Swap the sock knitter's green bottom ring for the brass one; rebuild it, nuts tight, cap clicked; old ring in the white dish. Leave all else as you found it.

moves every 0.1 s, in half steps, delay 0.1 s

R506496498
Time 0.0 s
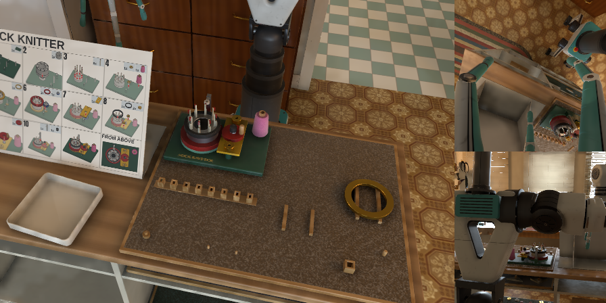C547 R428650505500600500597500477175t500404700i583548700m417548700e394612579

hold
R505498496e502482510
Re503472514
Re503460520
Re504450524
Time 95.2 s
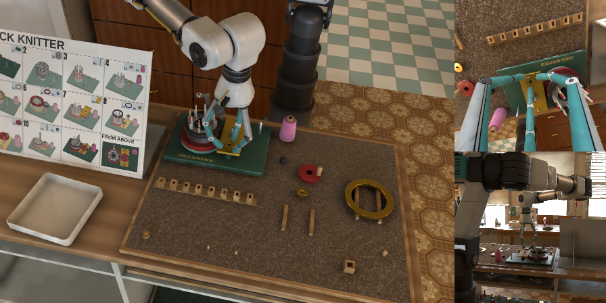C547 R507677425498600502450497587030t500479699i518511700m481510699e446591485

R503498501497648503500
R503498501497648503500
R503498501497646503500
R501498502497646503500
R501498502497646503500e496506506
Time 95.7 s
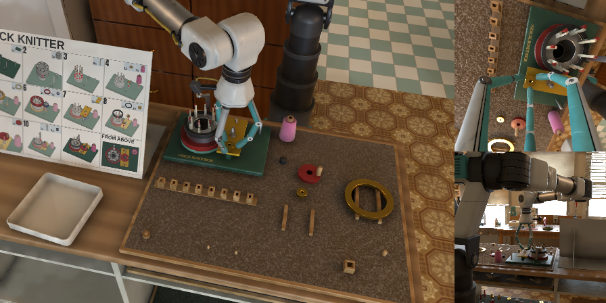C547 R507677425498600502565500576030t500479699i518511700m481510699e446593486

R501500504497648503500
R501502504497648503500
R501504504497646503500
R501504504497638503500
R503504503496598501500
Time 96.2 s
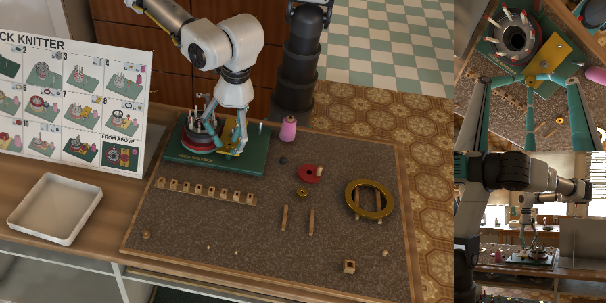C547 R507677425498600502599502486030t500479699i518511700m481510699e446595486

hold
hold
hold
hold
R501496502500494500500t500502500i498498500m502499500
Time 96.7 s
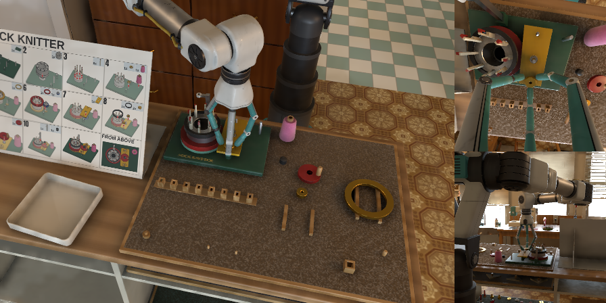C547 R507678425498600501584502446030t500479699i518511700m481510699e446597487

R500496500500488500500t500505500i496497500m504498500
R502496499500474500500i496497500m504498500
R502498499502460499500t500505500i495498500m504498500e499492498
R503498501502426499500t500501500i500500499m505498500
R503498501502394499500t500503499i495496498m505498498
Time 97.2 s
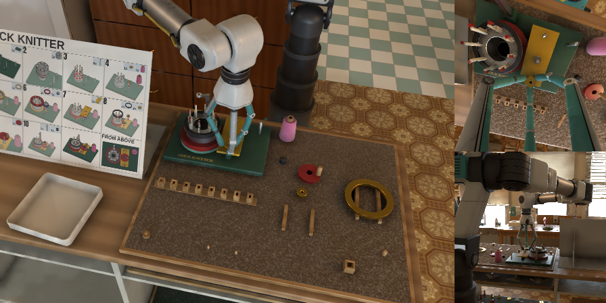C547 R507678425498600501595502468022t500484700i516510700m485507700e446595487

R503498501504372499500t500507497i489491495m510496496
R503498503504362499500t500508497i487490495m512497495
R503498501504360499500i489491496m512497496
R503496501501360497500t500508498i488490496m514497496e498488501
R503496501501360497500t500509497i486489494m515496495
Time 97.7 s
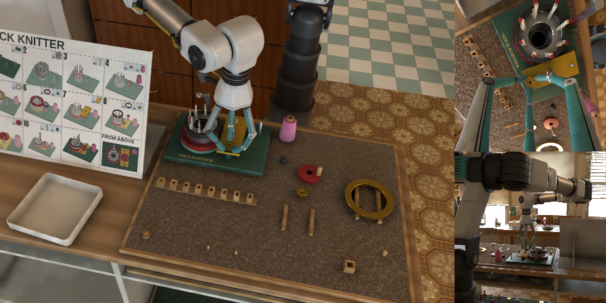C547 R507678425498600502577500564020t500485699i515509699m485506699e446594486

R501496502501360497500t500510497i484488494m517496495
R501496504504360499500i484487493
R501496504504360499500m517496494
R501496502504360499500i485487494m518496494
R501496502504362499500
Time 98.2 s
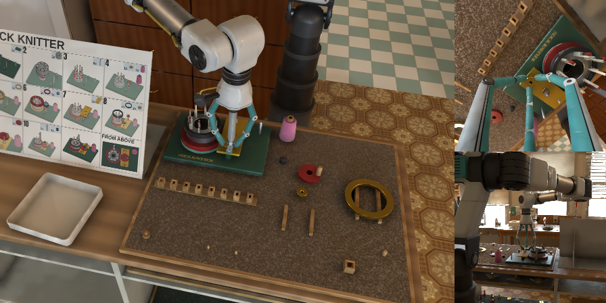C547 R507678425498600502492498600019t500485699i515509699m486507699e446592486

R501496502501362497500e498492501
R501496502501360497500
R501496502501360497500
R500496500504360499500m518497494
R500496500504360499500
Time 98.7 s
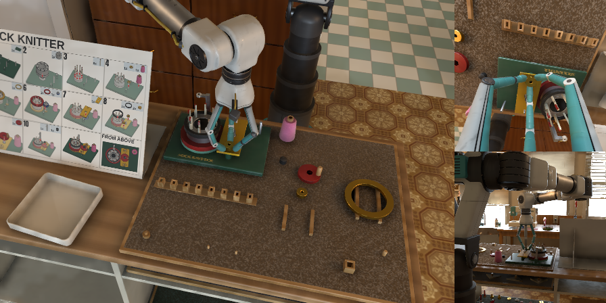C547 R508678425498600502409498542019t500485699i515509700m486507699e446591486

R500496500504360499500e498490501
R500496500501360497500
R500496500501362497500
R500496500503362497500
R502496499504360499500
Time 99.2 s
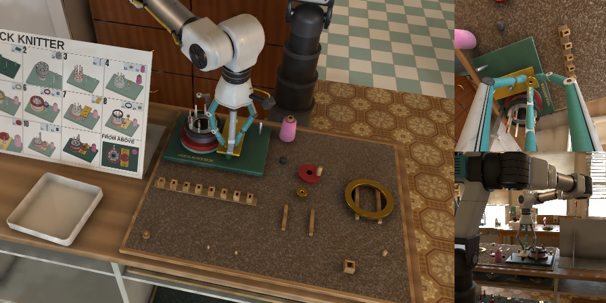C547 R507678426498600501419499441019t500485699i516508700m487507699e446589485

R502496499504360499500
R502496499503360497500
R502496499503360497500e498492501
R503496501503368497500i483490493m516497494
R504496501502408499500
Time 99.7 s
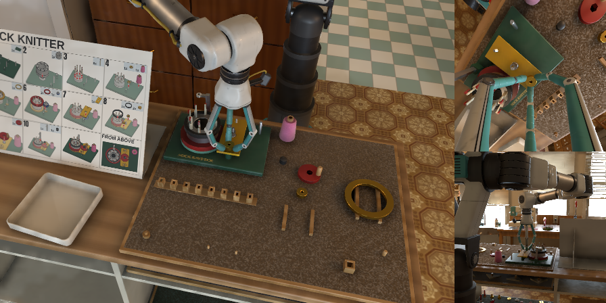C547 R507678425498600502512502401019t500485699i516508700m487508699e446589485

R504496501500452500500
hold
hold
hold
R505496502501510502500t500508497i487492495m512498496
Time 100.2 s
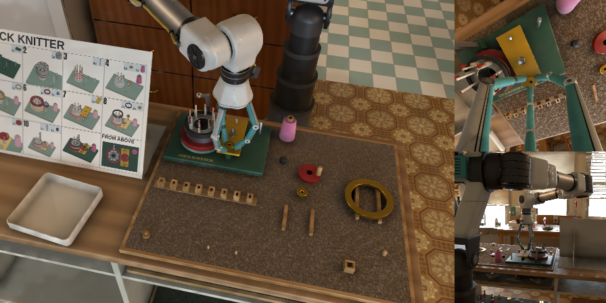C547 R507678425498600501541502409019t500485699i516508700m487508699e446588485

R505496502501524502500t500503499i496497499m504499499
R505494502499546503500t500499500i501500500m499500500
R505492502498570501500t500499500i501501500m499500500
R504490501496602501500t500498500i501502500m499501500
R504492501496626501500t500498500i502502500m499501500
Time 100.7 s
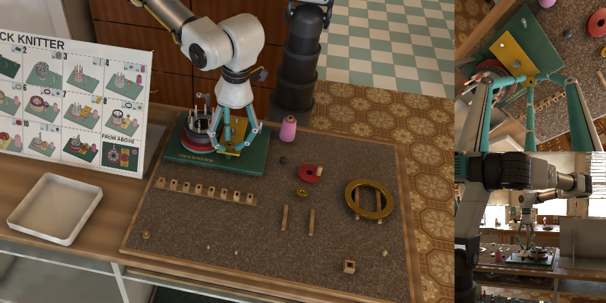C547 R507677425498600502503502400024t500482699i517509700m485509699e446588485

R504494501497640503500m498501500e500502500
R503496501497644503500
R503496501497646503500m499500499
R503498501497648503500t500499500m499500500
R503498501496648501500e497502503
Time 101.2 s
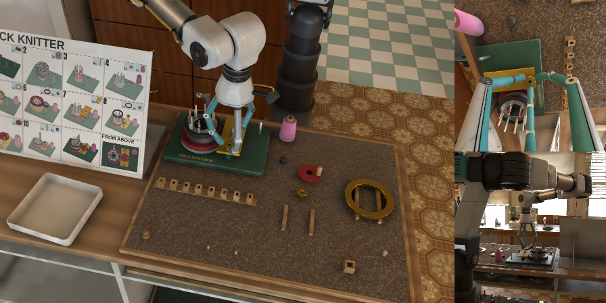C547 R507676425498600502419499441028t500481699i519510700m483510699e446588485

R503498501496648501500t500499500
R502496499497646503500t500499500
R501498502497646503500
R501498502497646503500
R503498501497648503500
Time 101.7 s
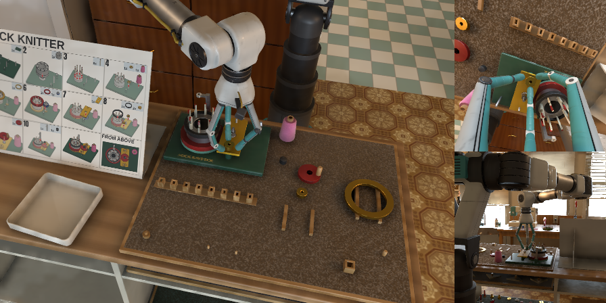C547 R507677425498600502412497547030t500479699i519510700m482510699e446589485

R503496501497648503500
R503498501497648503500
R501498502497646503500e499504503
R501498502497646503500
R501498502495646504500
